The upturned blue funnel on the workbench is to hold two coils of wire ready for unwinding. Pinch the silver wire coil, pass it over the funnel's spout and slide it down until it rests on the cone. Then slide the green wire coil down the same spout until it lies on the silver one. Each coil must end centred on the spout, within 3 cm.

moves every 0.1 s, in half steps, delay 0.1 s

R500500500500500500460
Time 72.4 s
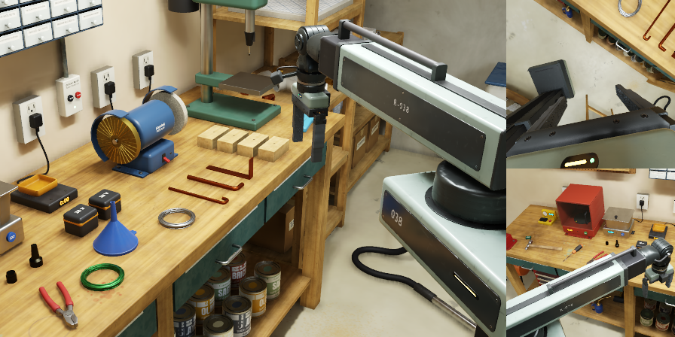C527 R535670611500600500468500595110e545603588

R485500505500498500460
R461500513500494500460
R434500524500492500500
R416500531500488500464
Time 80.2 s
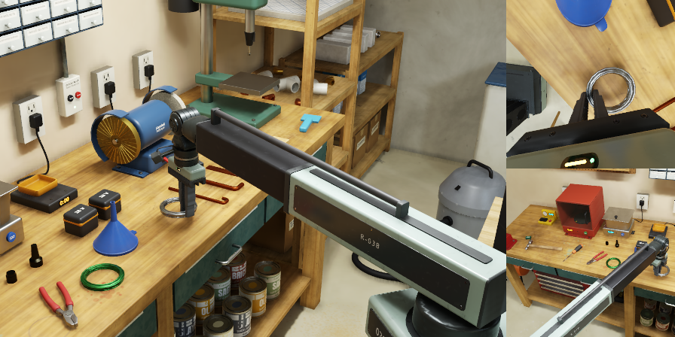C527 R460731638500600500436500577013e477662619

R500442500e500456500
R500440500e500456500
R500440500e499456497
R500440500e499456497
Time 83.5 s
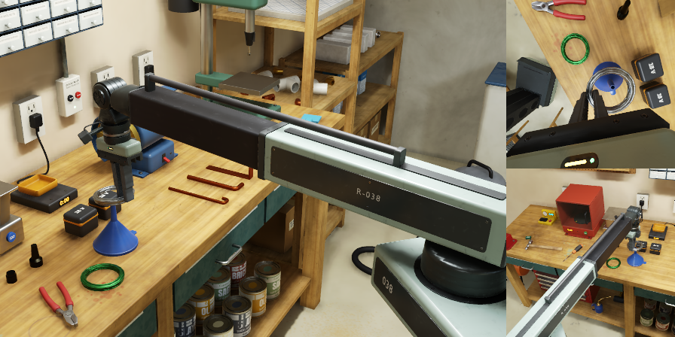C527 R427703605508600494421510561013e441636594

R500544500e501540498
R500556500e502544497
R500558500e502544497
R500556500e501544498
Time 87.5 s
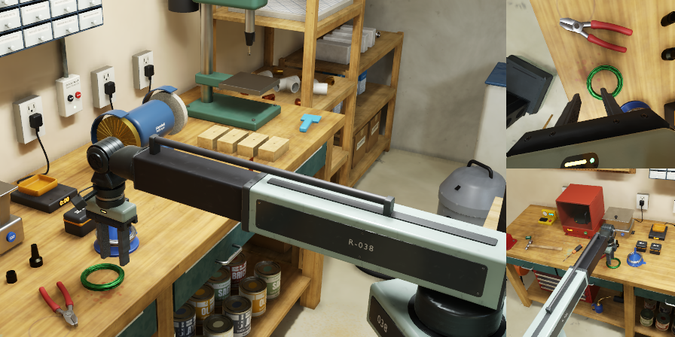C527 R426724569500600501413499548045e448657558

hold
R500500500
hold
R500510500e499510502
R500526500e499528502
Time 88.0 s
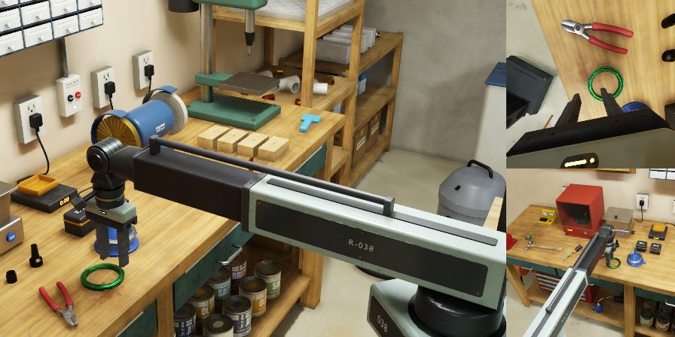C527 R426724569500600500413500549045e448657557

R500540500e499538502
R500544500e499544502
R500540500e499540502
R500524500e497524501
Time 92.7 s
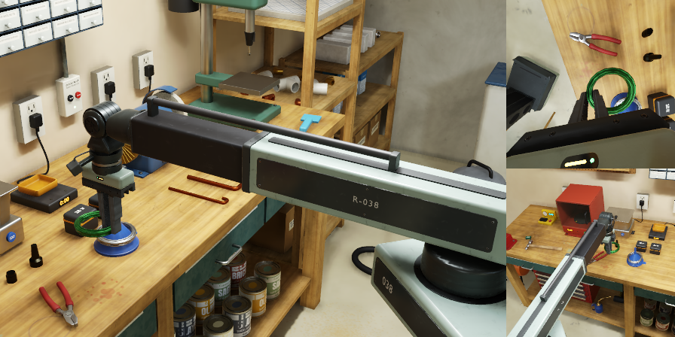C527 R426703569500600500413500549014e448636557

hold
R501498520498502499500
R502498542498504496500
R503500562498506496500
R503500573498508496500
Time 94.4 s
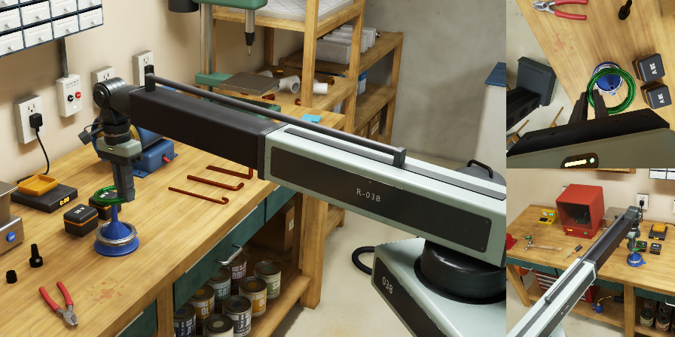C527 R427703604508599494421510560014e442636594

R500522500e500524500
R500540500e501536498
R500552500e501544498
R500556500e504544498
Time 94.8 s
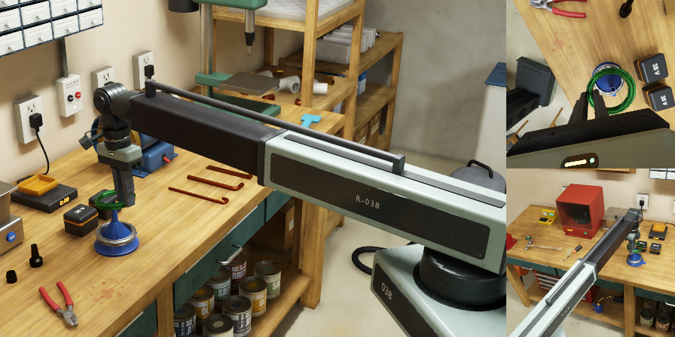C527 R427707604508599494421510560014e442641594

R500554500e501544498
R500556500e501544498
R500554500e500544500
R500554500e500544500
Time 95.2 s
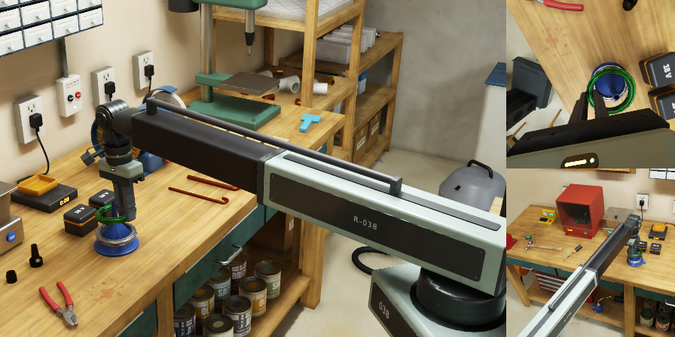C527 R427716604508600494421510560014e442651594

R500546500e499544502
R501532498e497534501
hold
hold
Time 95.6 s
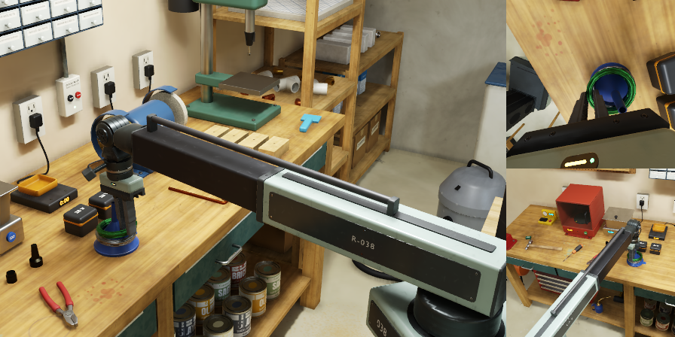C527 R427726604508599494421510560014e442660594

hold
hold
R500500500500500500510
hold
hold
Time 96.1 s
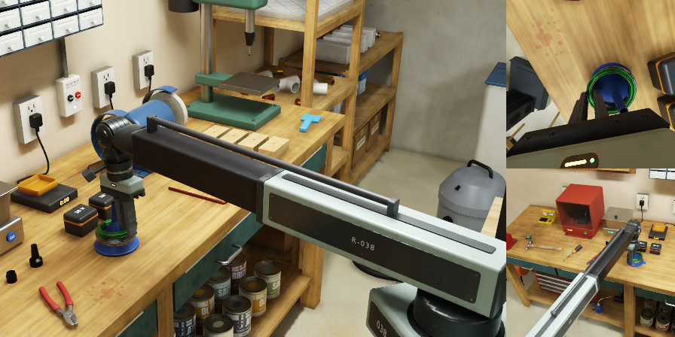C527 R427726604508599494421510560014e442660594

hold
hold
hold
R500496500
R500486500e499486502
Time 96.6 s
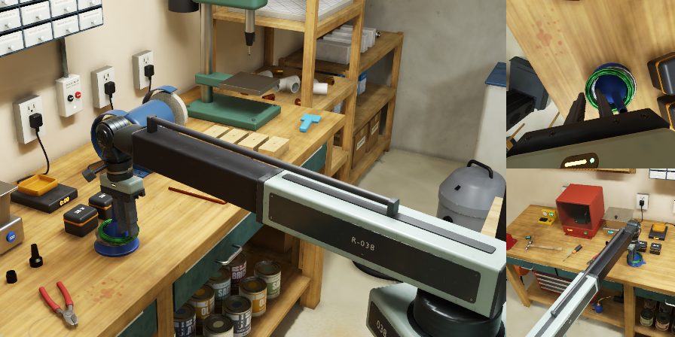C527 R427726604508599494421510560024e442660594

R500472500e499472502
R500466500e499466502
R500472500e500474500
hold
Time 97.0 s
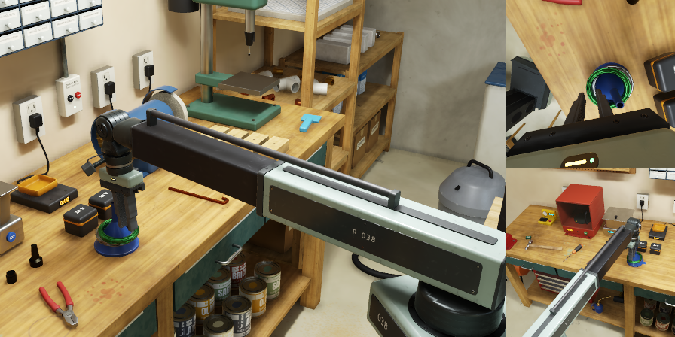C527 R427722604508599494421510560024e442655594

hold
hold
hold
R515500488
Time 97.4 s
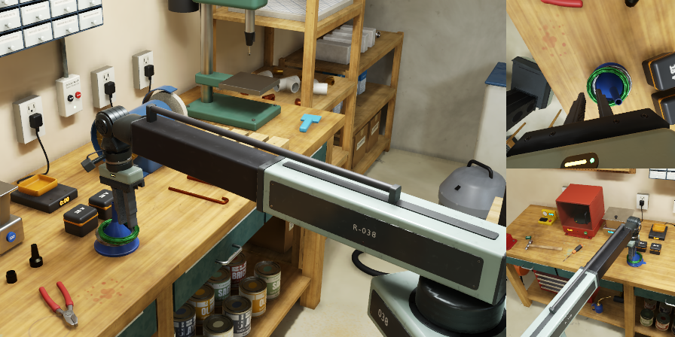C527 R427720604508599494421510560024e442653594

R530500476501500503500
R544500464502500504500
R555500459502500504540
R558500454502500504540
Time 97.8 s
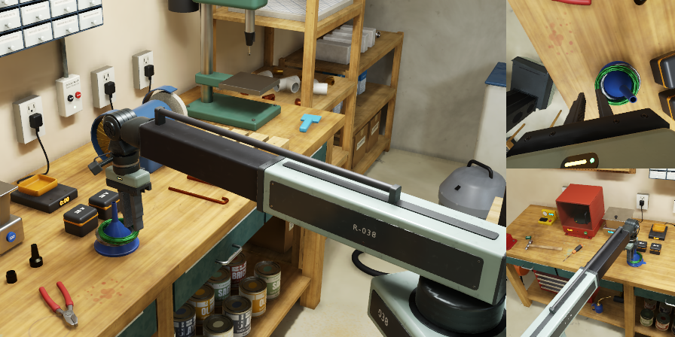C527 R431720601507600495421509560024e449653589

R558500454502500504540
R558500454503500502540
R558500454503500502540
R557500456502500504518
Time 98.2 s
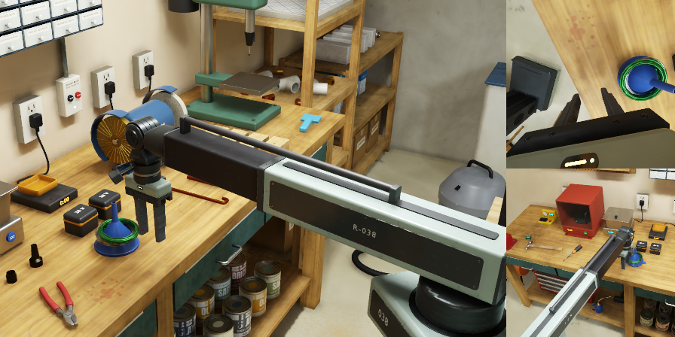C527 R446720590503600497420504560062e463653577

R556500457502500504500
R548500462
R534500472502500501500
R519500486
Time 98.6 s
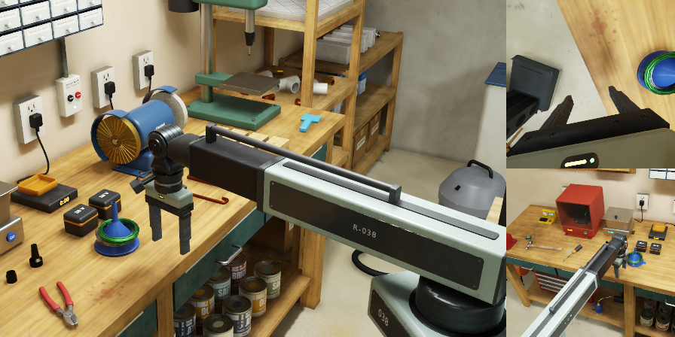C527 R458720580501600500420501561080e477653566

R508500495
hold
hold
hold
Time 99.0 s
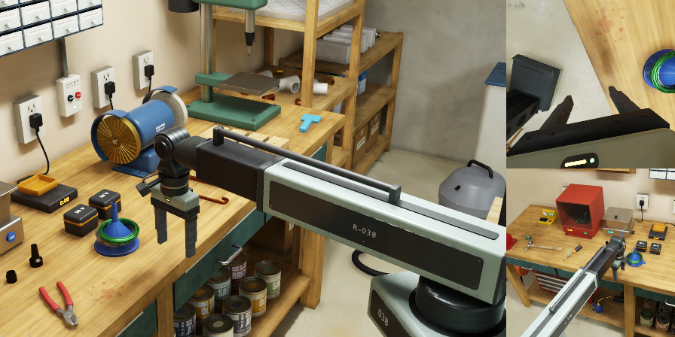C527 R460720579500600500420500561080e480653564

hold
hold
hold
hold
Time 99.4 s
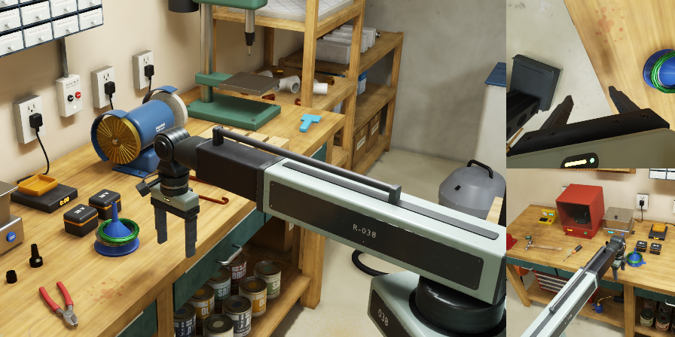C527 R460720579500600500420500561080e480653564

hold
hold
hold
hold
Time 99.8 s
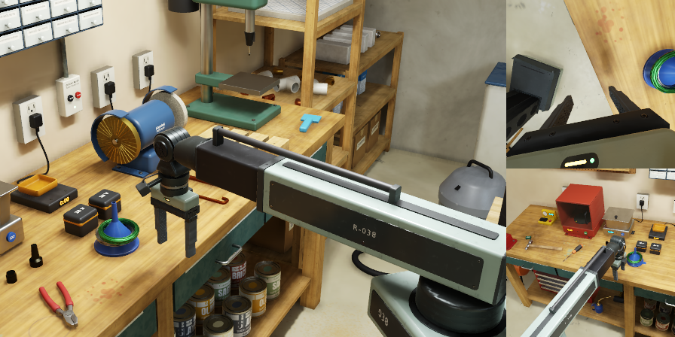C527 R460720579500600500420500561080e480653564

done
